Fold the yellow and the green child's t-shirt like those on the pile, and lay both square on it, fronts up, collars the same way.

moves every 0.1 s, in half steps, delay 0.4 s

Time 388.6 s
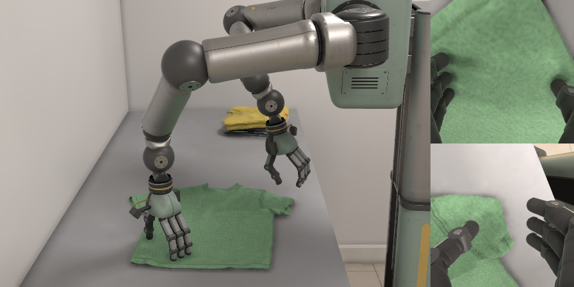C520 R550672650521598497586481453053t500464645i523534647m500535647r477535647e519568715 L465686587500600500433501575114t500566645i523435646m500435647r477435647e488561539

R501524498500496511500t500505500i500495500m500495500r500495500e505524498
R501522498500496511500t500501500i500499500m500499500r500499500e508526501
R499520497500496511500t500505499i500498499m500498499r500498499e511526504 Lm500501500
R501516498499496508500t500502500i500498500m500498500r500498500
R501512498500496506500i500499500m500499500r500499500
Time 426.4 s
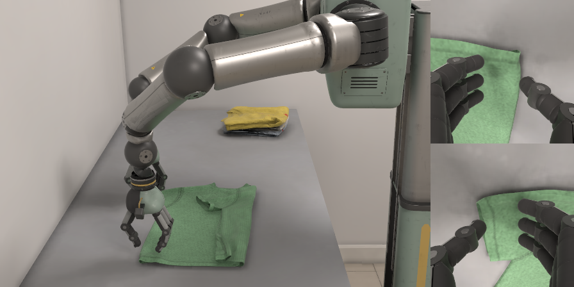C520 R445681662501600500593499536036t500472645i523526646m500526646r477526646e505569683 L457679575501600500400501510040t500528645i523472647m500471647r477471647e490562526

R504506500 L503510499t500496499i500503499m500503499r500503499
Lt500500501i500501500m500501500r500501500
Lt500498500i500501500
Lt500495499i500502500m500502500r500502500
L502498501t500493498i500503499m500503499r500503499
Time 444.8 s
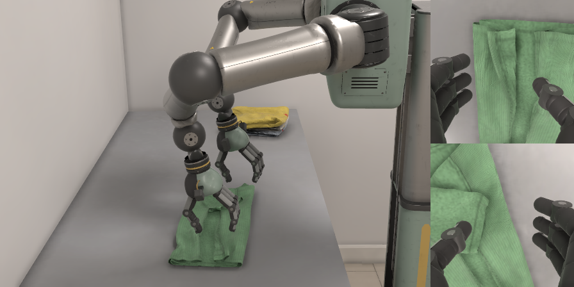C520 R514666648522598499592479467071t500455645i523544647m500544647r477544647e516561711 L497669579521598497403521514072t500545645i523456647m500456647r477456647e493563519

R479518509500490511500t500498500i500501500m500501500r500501500 L494518515500500511500t500502500i500499500m500498500r500498500
R481522510498490510500t500495500i500505500m500505500r500504500 L495520513501500509500t500505500i500495500m500495500r500495500
R484524509498490510500t500499500i500501500m500501500r500501500 L496522511501498509500t500501500i500499500m500499500r500499500
R486526508500490511500t500496500i500504500m500504500r500504500 L498522512501498509500t500504500i500496500m500496500r500496500
R489526507500490511500t500499500i500501500m500501500r500501500 L498522510500500511500t500502500i500499500m500499500r500499500
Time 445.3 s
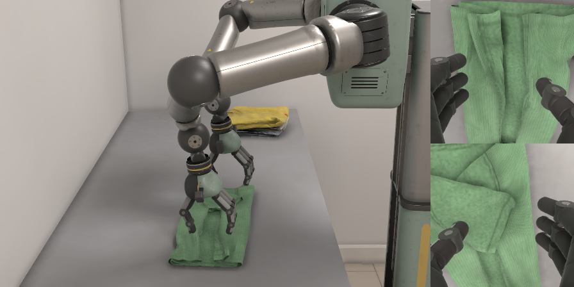C520 R507670652513599500596488475080t500450645i523548647m500548647r477548647e517562713 L495673584512599498402512514081t500550645i523452647m500452647r477451647e492566522

R492526505498492510500t500496500i500504500m500504500r500504500 L498522506500500511500t500505500i500496500m500496500r500496500
R494524504499494508500t500499500i500501500m500501500r500501500 L500520504501500509500t500502500i500499500m500499500r500499500
R497520503500494506500t500496500i500504500m500504500r500504500 L500516504502500505500t500504500i500496500m500496500r500496500
R499514502500496504500t500493500i500506500m500506500r500507500 L501510503500500504500t500507500i500493500m500493500r500493500
Rt500490500i500510500m500510500r500510500 L502506501t500510500i500490500m500490500r500490500
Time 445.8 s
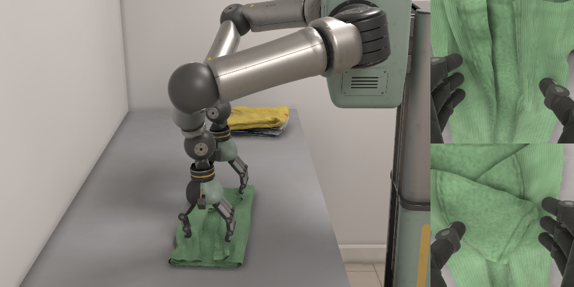C520 R502677654504600500599496484086t500447645i523551647m500551647r477551647e518565714 L493680587504600499401504513088t500554645i523448647m500448647r477448647e492570525

R503500499499498502500t500488500i500511500m500511500r500511500 Lt500510499i500489499m500489499r500489499
Ri500511500m500511500r500510500 Lt500508499i500490499m500491499r500491499
Rt500491500 Lt500507500
Lt500506500i500497500m500497500r500497500
Rt500497500
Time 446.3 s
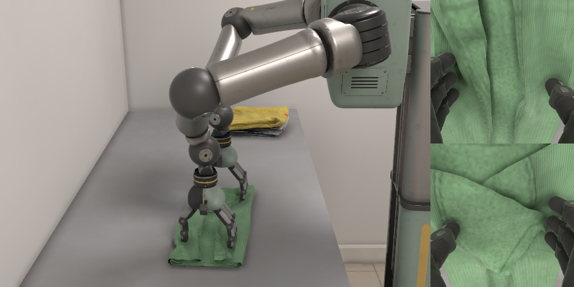C520 R502681655500600500599500488107t500438646i523562647m500562647r477562647e518567714 L493683588500600499401500513108t500563646i523438647m500437647r477437647e492572526

R502500501
R502502501 L501500498
L501502498
L503502499
R501500498 L502502501
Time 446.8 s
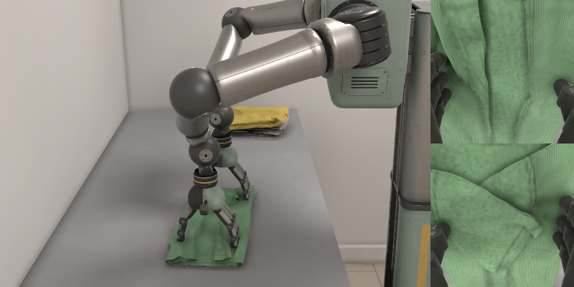C520 R502681655500600500599500488122t500430645i523569647m500569647r477569647e519567714 L493683588500600499401500513122t500571645i523431647m500431646r477431646e492572526

L502502501t500499500
R503500499 L503502499
R503502499
L503502499
hold
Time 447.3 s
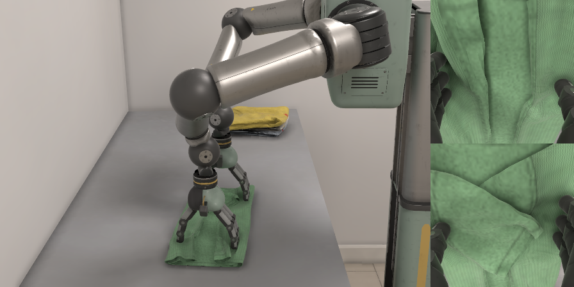C520 R502681655500600500599500488122t500429645i523569647m500569647r477569647e519568714 L493684588500600499401501513122t500571645i523431647m500431646r477431646e492573526

L502502501
R502500501
L501502498
hold
L503500499
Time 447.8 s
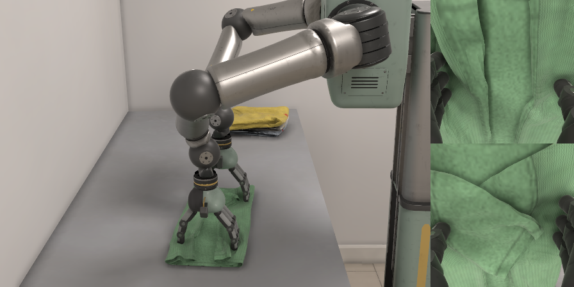C520 R502682655500600500599500488122t500429645i523569647m500569647r477569647e519568714 L493684588500600499401500513121t500570645i523431647m500431647r477431646e492573526

R503500499
R503502499
L502502501
R500500500
L503500499
hold
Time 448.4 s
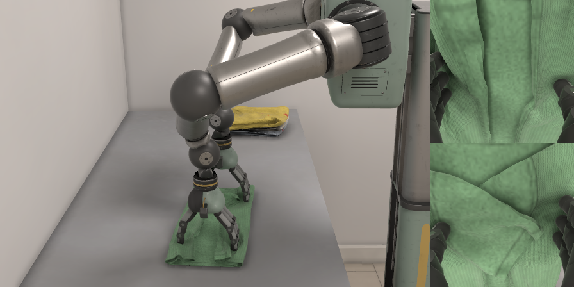C520 R502682655500600500599500488122t500429645i523569647m500569647r477569647e519568714 L493685588500600499401500513121t500570645i523431647m500431647r477431646e492573526

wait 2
R503500499
hold
R502500501 L501502498
hold
R502500501
hold
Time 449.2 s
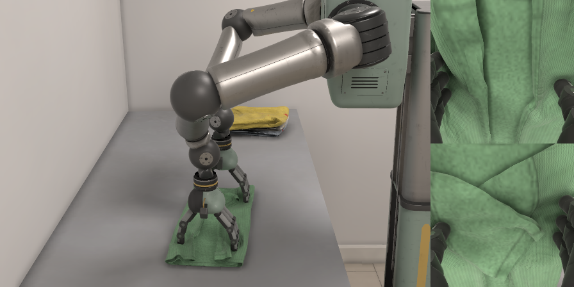C520 R502683655500600500599500488122t500429645i523569647m500569647r477569647e519569713 L493685588500600499401501513121t500570645i523431647m500431647r477431646e492573526

R501502498
L502502501
hold
hold
R502500501
Rt500500499
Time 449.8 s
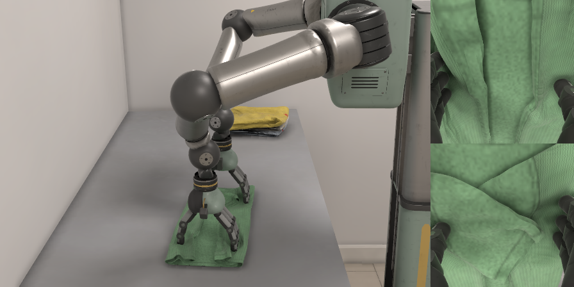C520 R502683655500600500599500488122t500429645i523569647m500569647r477569647e519569713 L493685588500600499401501513121t500570645i523431647m500431646r477431646e492574526

hold
R503500499500502500500t500500499 Lr500501501
R505502498500504500500 L498502499502502501500m500500501
R507500498500506500500 L494500498502506501500
R510500497500506500500 L492500499500508500500i500501500
R512500496500508500500 L489502500500508500500
R514500497500510500500 L487502500500510500500t500501500m500501500r500501500
R515500495500512500500t500501501 L485502501499512502500
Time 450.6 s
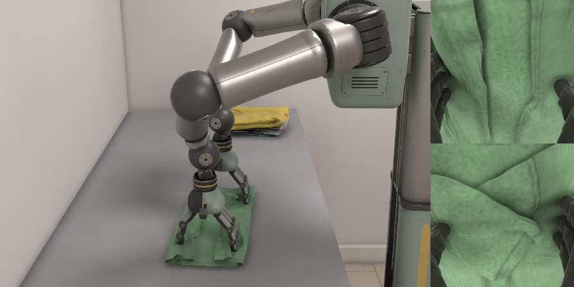C520 R502684655500600500599500485122t500429644i523569647m500569647r477569647e519570713 L492685588500600500401500515122t500570645i523431647m500430647r477431647e492573526

R515502493500514500500 L484502503499514502500
R517500494500514500500 L484502503500514500500m500501500
R518500492500516500500 L482502502500516500500
R520500492500516500500 L480500503502518501500t500499500
R521500491500518500500 L479500505502518501500
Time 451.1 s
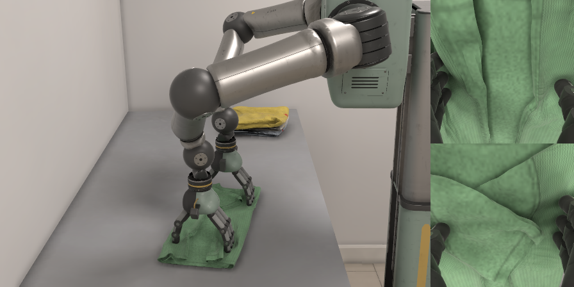C520 R506684653500600500597500475122t500429645i523569647m500569647r477569647e519571714 L489685588500600499403501525123t500571645i523431646m500431647r477431647e492572527

R521502489501518498500 L479502505499518502500m500502500
R519502488501518498500 L478502507499520502500
R519500488500518500500 L480500508500520500500
R519500488500518500500 L482502508500518500500
R520502486500518500500 L479502509501518503500r500502500
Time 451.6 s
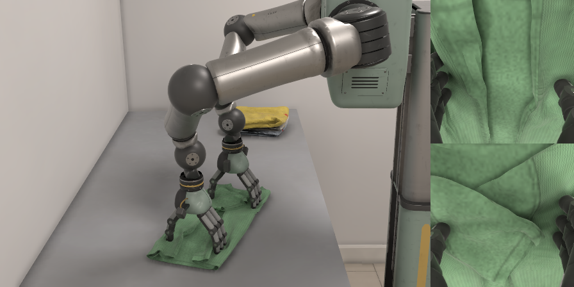C520 R510684651500600500592500460122t500429645i523569647m500569647r477569647e520574713 L483685589500600500408501540122t500570645i523431646m500431647r477431647e491571530

R520502486500518500500t500502501 L481500510502518501500
R518500485500518500500 L481502510500520500500
R518500485500518500500 L481502510499520502500r500501500
R518502485501518498500 L481500512499520502500m500500501
R519502484501518498500t500502500r500500499 L482500513500518500500i500501501
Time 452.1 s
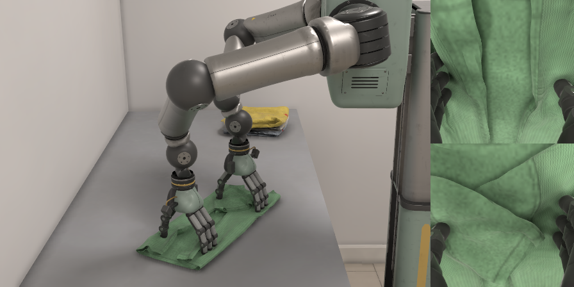C520 R515685648500600500583500445123t500429645i523569647m500569647r477569647e520576712 L478685591501600500416501555121t500570645i523431646m500432646r477432647e490569533

R517500483500518500500 L484502513502518501500
R517500483500518500500m500499499 L484502513502520501500i500502501m500501500r500500501
R515502482498520499500 L484502513500520500500
R515502482498520499500 L484502515499518502500
R515500482500518500500 L486500516501518503500
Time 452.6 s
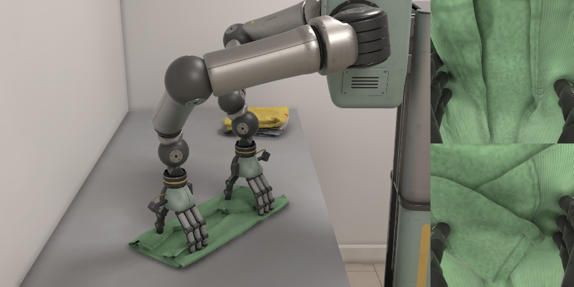C520 R519685644500600501573501431122t500430645i523569647m500569647r477568646e519579709 L473685595500600499427501568122t500570645i523430647m500431647r477432646e489568538

R516502480500518500500r500501501 L487502517502520501500
R514502480501518498500m500501501r500500501 L488502515500520500500i500502500r500501500
R512500479501518498500 L487500517499520502500
R512502479500518500500 L487502519501520503500i500502500
R511502481500518500500m500499500 L489502519502518501500t500501500
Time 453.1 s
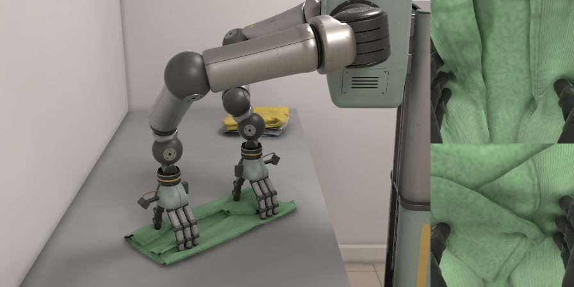C520 R523685639500600500559500420121t500430645i523569647m500568646r477569646e518583705 L469685599501600500440501580122t500570645i523431647m500431647r477431647e488567544

R512500479500518500500 L489500517502518501500
R510502478500518500500 L491500518502520501500
R510502480500518500500t500501501 L491500518500520500500m500502500
R510500478500518500500i500499499 L492502521499518502500
R510502478500518500500 L494502521501518503500
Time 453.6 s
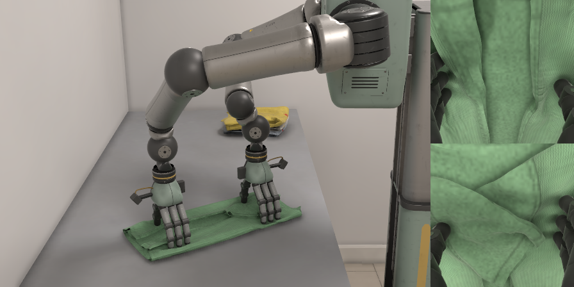C520 R526685633500600500545500411121t500430645i523569647m500568647r477569647e517586700 L466685603500600499455501589122t500571645i523432646m500431647r477431647e488567550

R508502478500518500500 L495500519502520501500i500501501
R507500477500520500500 L495502519500520500500t500499501
R507502477500520500500 L495502519500518500500i500500501m500500501
R506502479500518500500t500502501i500501501 L496500522502518501500
R506502479500518500500m500501500 L498502523502520501500t500499500
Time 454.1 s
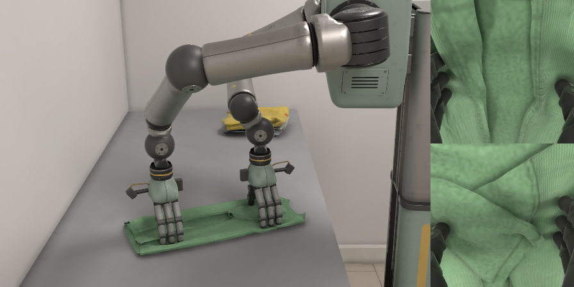C520 R528685627500600500529500404122t500429645i523568646m500568647r477569647e516589695 L463685608500600499471501596122t500571645i523432647m500432646r477431647e488566556

R505502476498518499500 L498502523502520501500i500502500
R504500478498518499500 L499502521502518501500
R504502478500516500500r500500499 L499500519500518500500
R503502480500516500500t500503500 L501500520499518502500m500502500
R503500482500516500500 L502502518501516503500
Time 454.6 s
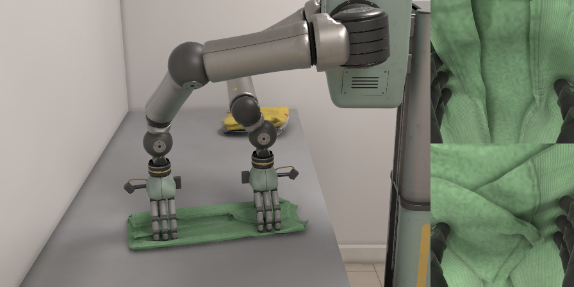C520 R529685621500600500512500401123t500429645i523569647m500569647r477569647e515592689 L462685614500600500488501599122t500570645i523430647m500431647r477431647e489566563

R503502482500514500500 L501500515502514501500
R502502484500512500500m500499500 L501500513502512501500t500500499
R500500487500510500500r500500501 L503502514502510501500
R500502487500508500500 L502500511500510500500
R502502490498508499500t500501501 L502500511500508500500t500501500
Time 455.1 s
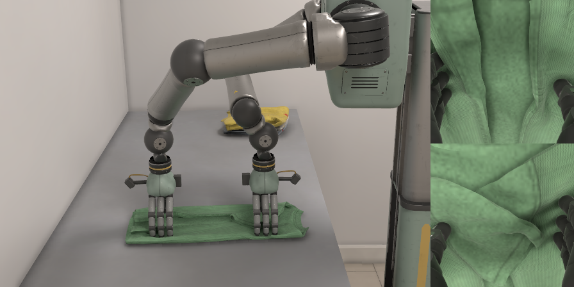C520 R529685616500600500497500400121t500431645i523569647m500569647r477569646e515594684 L462685618500600499503501600121t500570645i523431647m500432647r477431647e490566568

R501500492498506499500i500500499 L501500509502506501500
Rt500500501
Ri500500499
hold
Rt500501500i500500501
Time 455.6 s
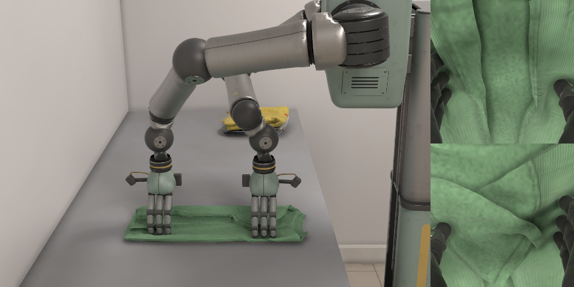C520 R529685614500600500489500401121t500430645i523569647m500569647r477569647e515594682 L462685621500600499510501599121t500570644i523431647m500431646r477431647e491566571

R502498501 L502498501
R502488501500500500500e492486499 L503488499
R502478501t500501500e484472496 L501478496
R501472498e484470496 L501470496m500500501
R501472498e484470496 L501470496i500499500m500499500
R502474501t500499500e484468496 L501470496r500499500
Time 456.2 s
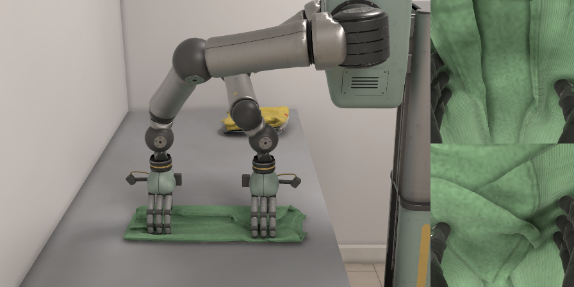C520 R529684613500600500489500401121t500430645i523569647m500568647r477569647e514593681 L462685621500600499511501599121t500571645i523431647m500432646r477431647e491565570

R500476504t500500499i500499500m500499500r500499500e487468501 L502476494t500499501i500500499r500500499
R498482510500494500500t500503500m500498500e489470507 L500484494500496500500t500499500i500501500m500501500r500501500
R495488519500490500500t500500499i500501500m500499500r500500499e491468514 L500492496500490500500t500497500i500502500m500502500r500502500
R490488526500486500500t500501500i500498500m500499500r500498500e490458522 L500492496501484498500t500497501m500501501
R484484532499482502500t500503501i500499500m500498500e490448526 L498490493501482498500t500501500i500501500m500499500
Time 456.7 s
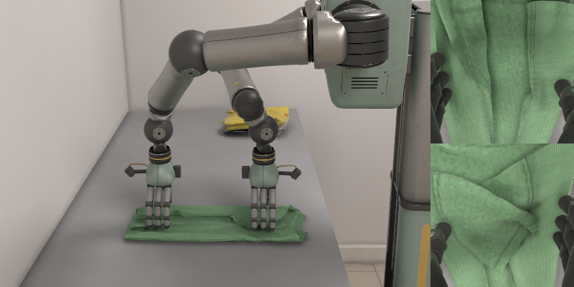C520 R529677613500600500489500401121t500430645i523569647m500568647r477569647e510585680 L462678620500600500511500599122t500571645i523431647m500431647r477431647e489559567

R480482537499478502500t500499500i500501499m500499500r500499500e490440533 L497490490500478500500t500497500i500504500m500503500r500503500
R474482541500474500500t500503500i500499499m500497500r500496500e494442538 L498490489500474500500t500498501i500502501m500501500r500501501
R468482541500472500500t500504500i500496500m500495500r500495500e501454548 L496488488501472498500t500501500i500501500m500499500r500501500
R461482541497472501500i500495500r500495500e510462548 L496488488501472498500t500498500i500503500m500501500r500503500
R458484538497472501500t500503500i500495500m500495500r500495500 L496488488503472499500t500496500i500504500m500505500
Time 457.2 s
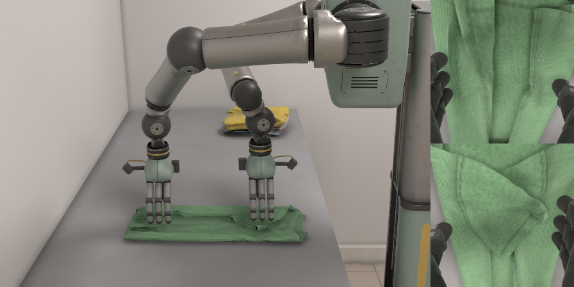C520 R526673620499600499502499400115t500433645i523567647m500565647r477567647e507572686 L461675618500600500498500600119t500569645i523433647m500432647r477433647e489559564

R454486536499470502500t500504500i500495500m500495500r500495500 L494488487503470499500t500494500i500504500m500509500r500505500
R452488531500470500500t500502500i500495500m500495500r500495500 L492488486501470498500t500492500i500504500m500509500r500504500
R447488527500470500500t500504500i500495500m500495500r500495500 L492488486500470500500t500491500i500504500m500509500r500506500
R446490525499472502500t500504500i500495500m500496500r500495500 L492490486500472500500t500492500i500504500m500503500
R445492522499472502500t500505499i500495500m500495500r500495500 L492490488501472498500t500493499i500504500m500503499r500504500
